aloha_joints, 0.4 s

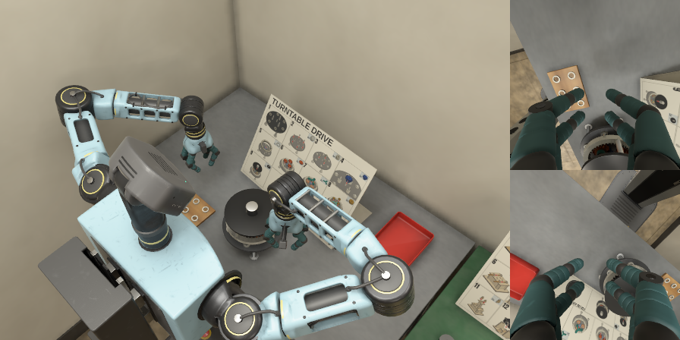R joints 111 43 -102 130 -77 82 138, 338 -101 216, 0 1 -100, -59 81 0, 30, tips 19 -23 131, 19 23 131, -19 23 131, -19 -24 131. L joints 115 75 -122 123 91 -80 -149, 393 298 150, 0 0 -100, 97 -26 0, 29, tips 18 22 131, 19 -23 131, -19 -22 131, -19 22 131. Torso joints 671. Base. Camera -137 -506 1310, 42 45 -79, 69 -72 -4
[2.001, 1.303, -2.130, 2.140, 1.589, -1.391, -2.599, 0.26, 0.018, 0.022, 0.131, 0.019, -0.023, 0.131, -0.019, -0.022, 0.131, -0.019, 0.022, 0.131, 1.930, 0.744, -1.779, 2.264, -1.348, 1.428, 2.416, 0.27, 0.019, -0.023, 0.131, 0.019, 0.023, 0.131, -0.019, 0.023, 0.131, -0.019, -0.024, 0.131, 0.671, 0.000, 0.000, 0.000]

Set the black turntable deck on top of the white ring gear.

[2.001, 1.302, -2.130, 2.139, 1.589, -1.392, -2.598, 0.26, 0.018, 0.022, 0.131, 0.019, -0.023, 0.131, -0.019, -0.022, 0.131, -0.019, 0.022, 0.131, 1.933, 0.749, -1.780, 2.266, -1.344, 1.435, 2.412, 0.27, 0.019, -0.023, 0.131, 0.019, 0.023, 0.131, -0.019, 0.023, 0.131, -0.019, -0.024, 0.131, 0.671, 0.000, 0.000, 0.000]
